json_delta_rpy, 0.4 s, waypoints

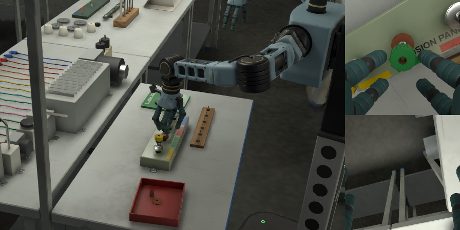R 426 -204 285, 0 0 -100, 0 100 0, 112, tips 19 -66 131, 19 66 131, -19 66 131, -19 -66 131. L 376 446 104, 1 0 -100, -24 -97 0, 33, tips 19 24 131, 19 -24 131, -19 -24 131, -19 25 131. Base. Camera -331 1830 981, 40 -79 -47, -88 -48 6

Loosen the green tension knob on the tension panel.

{"right": {"position": {"x": 0.3, "y": -0.6, "z": -0.1}, "rotation": {"roll": 0.0, "pitch": -0.1, "yaw": 0.0}}, "left": {"position": {"x": 14.7, "y": 14.8, "z": 0.0}, "rotation": {"roll": 0.2, "pitch": 0.5, "yaw": -65.0}, "grip": 0.20, "thumb": {"thumb_x": 0.0, "thumb_y": -5.0, "thumb_z": 0.0}, "index": {"index_x": 0.0, "index_y": 5.0, "index_z": 0.0}, "middle": {"middle_x": 0.0, "middle_y": 5.0, "middle_z": 0.0}, "ring": {"ring_x": 0.0, "ring_y": -5.0, "ring_z": 0.0}}, "base": {"forward": 0.0, "left": -0.1, "turn_left": 0.0}}
